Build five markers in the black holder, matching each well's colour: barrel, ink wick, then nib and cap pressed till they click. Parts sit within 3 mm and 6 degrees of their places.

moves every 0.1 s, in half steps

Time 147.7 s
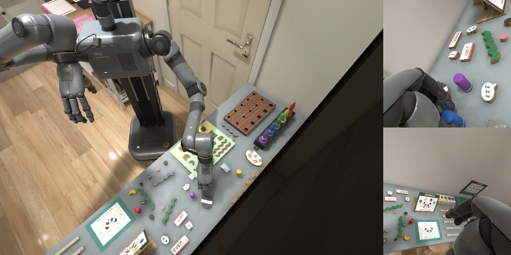C558 R416627351500600501508501400096t517487622i529606623m506607625r482607621e331608389 L507732318500600500497500600019t517472623i525437624m506435625r487460566e504699429

Lt500497500m500505500
Lt499500500i500501500m500501500
Lt500495499i500501499m500501499r500500499
Lt501494499i500502499r500500497
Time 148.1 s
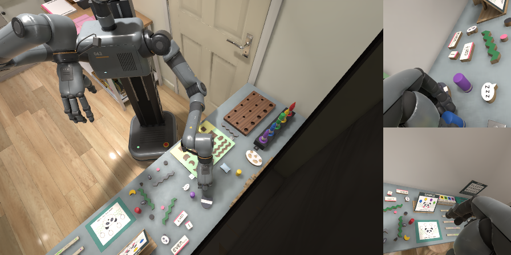C558 R416627351500600501508501400096t517487622i529606623m506607625r482607621e331608389 L507732318500600500497500600017t516472624i525439625m506438625r487460566e504699429

Lt501493499i500503499m500503499
Li500504499r500500497
L500496500r500500497
L501482502
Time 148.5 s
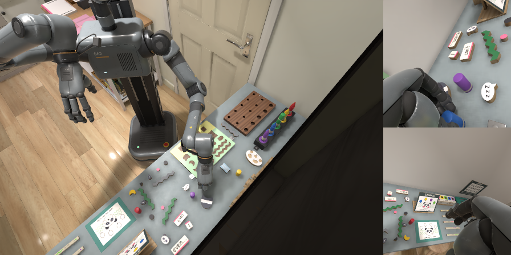C558 R416627351500600501508501400096t517487622i529606623m506607625r482607621e331608389 L507732318500600500497500600016t517471624i525440625m506438625r487460563e504699429

L505462504
L523444518r500499498
L544434533500496500500
L562444544500486500500
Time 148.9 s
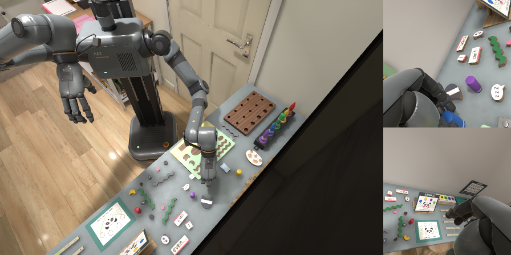C558 R416627351500600501508501400096t517487622i529606623m506607625r482607621e331608389 L512721321500600500496500600016t517471624i525440625m506438625r487459560e508697431

L571458550500476500500
L578468557500474500500
L582468559500476500500
L583468560500478500500
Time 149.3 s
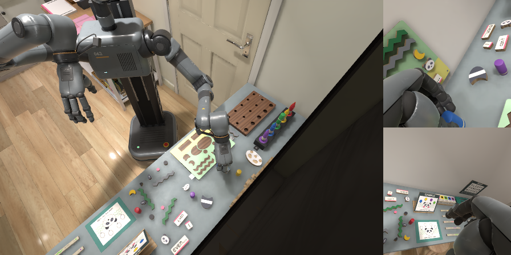C558 R416627351500600501508501400096t517487622i529606623m506607625r482607621e331608389 L526714331500600499480501598016t517471624i525440625m506438625r487459559e513696440

L585468559500478500500
L583470560500480500500
L583468560502480499500
L583468560502478499500
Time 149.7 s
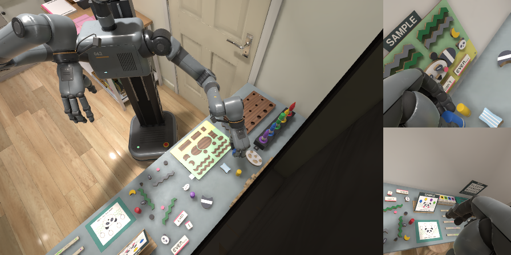C558 R416627351500600501508501400096t517487622i529606623m506607625r482607621e331608389 L547706346500600499463501593016t517471624i525440625m506438625r487459559e517694448

L585466559500478500500
L586468561500478500500
L585466559499478498500
L585468559502480499500
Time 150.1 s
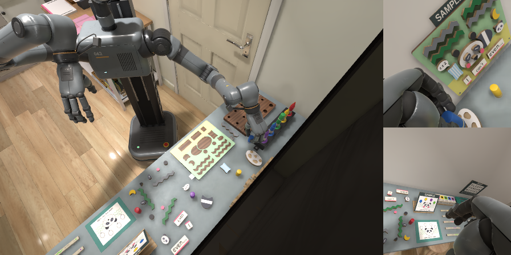C558 R416627351500600501508501400096t517487622i529606623m506607625r482607621e331608389 L566699359500600499448501585016t517471624i525440625m506438625r487459559e521691453

L583468560502480499500
L585468562500478500500
L583468560499478498500
L577472555499476498500
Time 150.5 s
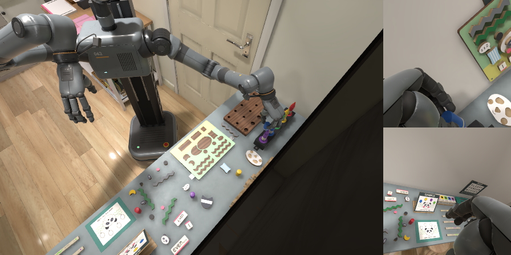C558 R416627351500600501508501400096t517487622i529606623m506607625r482607621e331608389 L584692372501600499435501576016t517471624i525440625m506438625r487459559e524687456

L568478547502476499500
L555492539502484499500
L541510529
L526524518499498498500
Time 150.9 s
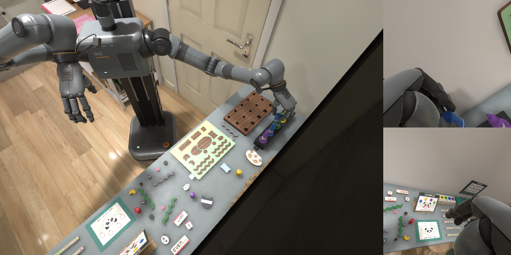C558 R416627351500600501508501400096t517487622i529606623m506607625r482607621e331608389 L597691381501600499427501568016t517471624i525440625m506438625r487459559e526683457

L510530507
L502522503
L500508500
hold
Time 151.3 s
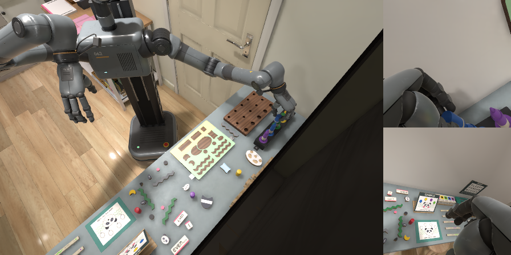C558 R416627351500600501508501400096t517487622i529606623m506607625r482607621e331608389 L599695382501600499426502568016t517471624i525440625m506438625r487459559e525685458

hold
L500508497502500503500t501491498i500504499m500504499
L503520493504500505500t502482494i499509497m500508496
L503532493t503473490i499514495m500513494
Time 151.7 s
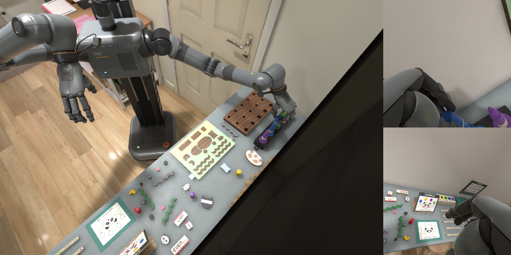C558 R416627351500600501508501400096t517487622i529606623m506607625r482607621e331608389 L599698381499600500426499568014t517470623i525440625m506439624r487459559e526685457

L500538497t503471488i499515494m500514493r500499499
L500536500t503471488i499516494m500515493r500499498
L500530503e495508511
L498534501r500499498
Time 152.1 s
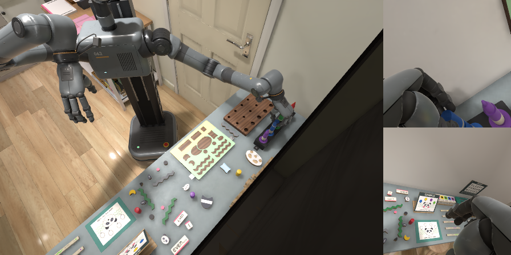C558 R416627351500600501508501400096t517487622i529606623m506607625r482607621e331608389 L599705381499600500426499568013t517469623i525440625m506439624r487458558e524687458

L500538500
L500544500
L501554502
L504556502
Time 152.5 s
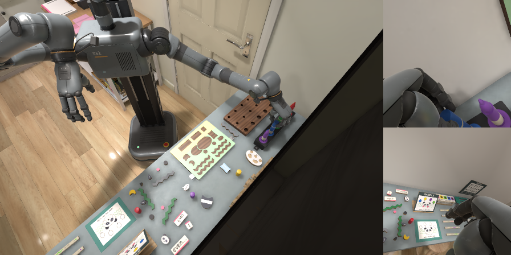C558 R414626351500600501508501400096t517487622i529606623m506607625r482607621e331608389 L598706381502600499427502568012t517469623i525440625m506439624r486457557e523688459

L504548502
L504530502
L504508502
L503490500
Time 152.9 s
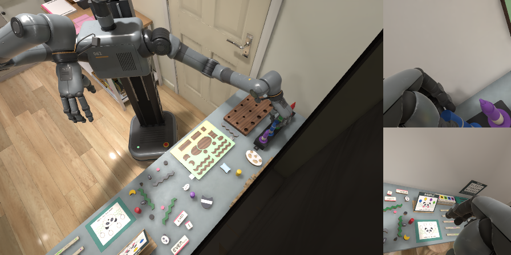C558 R415627351500600501508501400096t517487622i529606623m506607625r482607621e331608389 L598706381500600500426500568013t517469623i525440625m506439624r486457557e524688459

L503478500
L500476500
L497484502
hold
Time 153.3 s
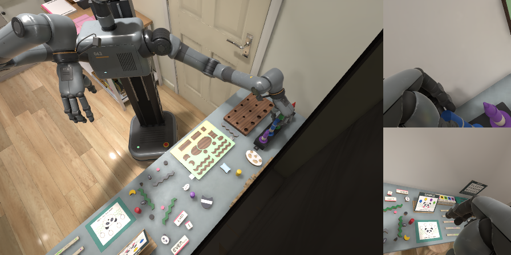C558 R416626351500600501508501400096t517487622i529606623m506607625r482607621e331608389 L599702381499600500426499568013t517469623i525440625m506439624r486457557e525686458

hold
hold
hold
hold
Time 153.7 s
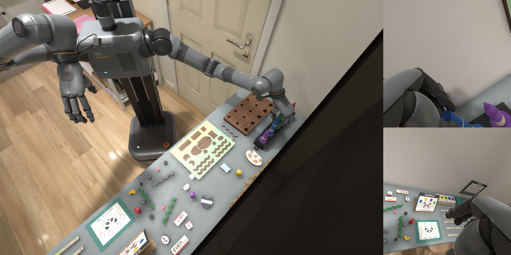C558 R416627351500600501508501400096t517487622i529606623m506607625r482607621e331608389 L599703381499600500426499568013t517469623i525440625m506439624r486457557e525686458

L498508501
L500518500t502478493i499512496m500511496
L500518500t501492498i500504499m500504499
L500510500t500501500i500499500m500499500
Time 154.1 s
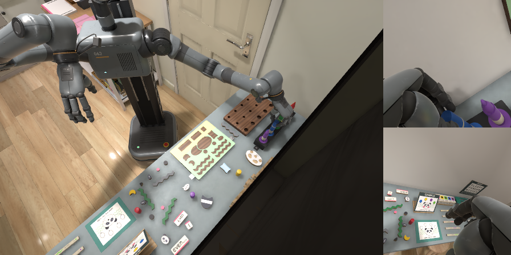C558 R416627351500600501508501400096t517487622i529606623m506607625r482607621e331608389 L599706381499600500426499568014t517470623i525440625m506439625r486457557e524687458

Li500499500
Lt500501500i500498500m500498500
Lt500501500i500498500m500498500
Lt500505500i501493500m500494500r500501502
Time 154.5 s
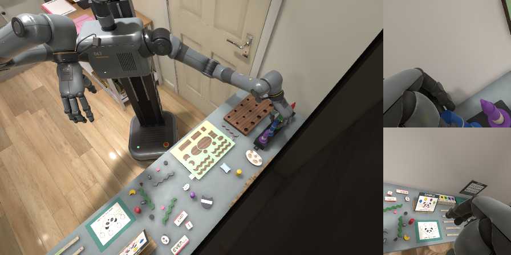C558 R416627351500600501508501400096t517487622i529606623m506607625r482607621e331608389 L599706381499600500426499568019t517472623i525437625m506436625r486457557e524687459

Lt500507500i501491500m500492500r500501505
Lt500504500i501493500m500494500r500503506
Li500497500m500498500r500502506
L500488500r500501505
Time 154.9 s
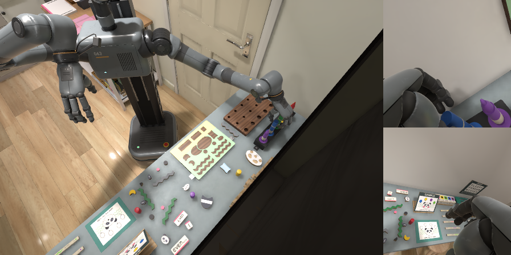C558 R416627351500600501508501400096t517487622i529606623m506607625r482607621e331608389 L599706381499600501426499568031t517477623i526429625m506429625r487460564e524687459

L500470500
L495446496r500500502
L486422491
L465430476500506500500
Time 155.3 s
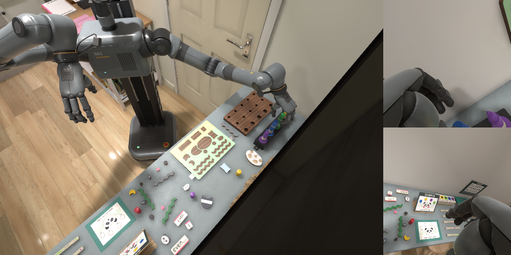C558 R416627351500600501508501400096t517487622i529606623m506607625r482607621e331608389 L598695380499600500427499568031t517477623i526429625m506430625r487460566e526684457

L435474455500514500500
L419510440500520500500
L413524435500522500500
L412526433500520500500
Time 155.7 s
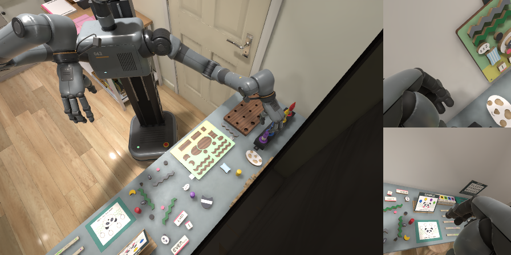C558 R416627351500600501508501400096t517487622i529606623m506607625r482607621e331608389 L579694367500600500438500578031t517477623i526429625m506430625r487460566e524686454

L413526435500520500500
L411526436498520501500
L411526436500520503500
L412526433501520502500
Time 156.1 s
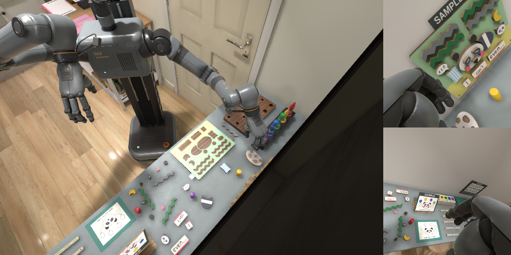C558 R416627351500600501508501400096t517487622i529606623m506607625r482607621e331608389 L560700353500600501450499586031t517477623i526429625m506430625r487460566e521691449

L412526433500520500500e488510474
L413526435498518501500
L413526437498518501500
L411524436500520500500
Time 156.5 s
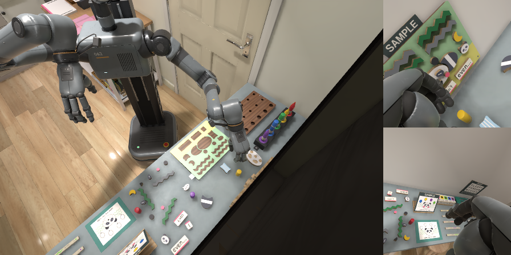C558 R416627351500600501508501400096t517487622i529606623m506607625r482607621e331608389 L541705338500600500463500593031t517477623i526429625m506430625r487460566e517693442

L413524435500520500500
L413526435498520501500
L413526435498520501500
L413526435500520500500
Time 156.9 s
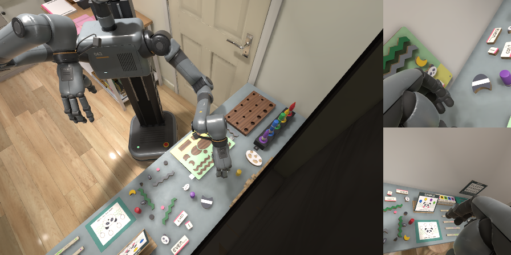C558 R416627351500600501508501400096t517487622i529606623m506607625r482607621e331608389 L524710326500600501475499597031t517477623i526429625m506430625r487460566e512694432

L413524435499520498500
L413524435497518500500
L413524435498518501500
L422526443498518501500
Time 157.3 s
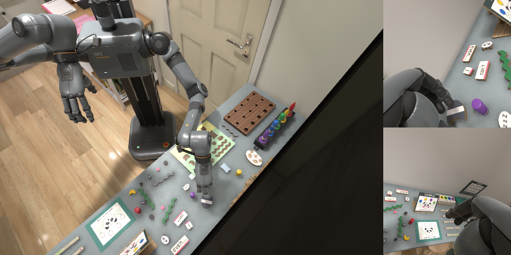C558 R416627351500600501508501400096t517487622i529606623m506607625r482607621e331608389 L503716310500600500491500600031t517477623i526429625m506430625r487460566e505693421

L441524456500516500500
L463526473500510500500
L482530486
L491528494
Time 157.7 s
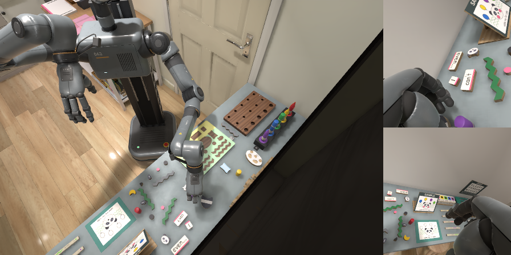C558 R416627351500600501508501400096t517487622i529606623m506607625r482607621e331608389 L495722305500600501498499600031t517477623i526429625m506430625r487460566e499693416

hold
L500504500
L501500502
hold
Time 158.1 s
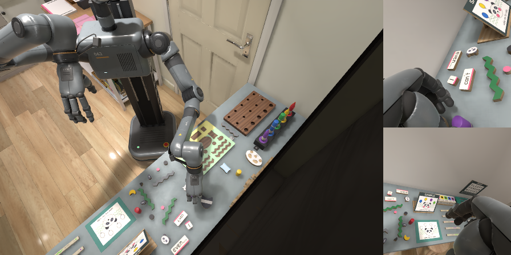C558 R416627351500600501508501400096t517487622i529606623m506607625r482607621e331608389 L495723304500600500497500600031t517477623i526429625m506430625r487460566e499693416

L500508500
L500524500
L499534498498500501500t500495500i499506500m500505500
L500538500
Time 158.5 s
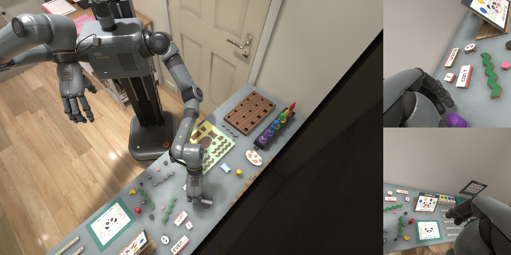C558 R416627351500600501508501400096t517487622i529606623m506607625r482607621e331608389 L495729304499600500497500600026t517475623i525432625m506432625r487460566e498694416

L500530500i499506500m500506500
Lt500497501i499507500m500506500
Lt500497500i499506500m500506500
Lt500496500i499507500m500506500
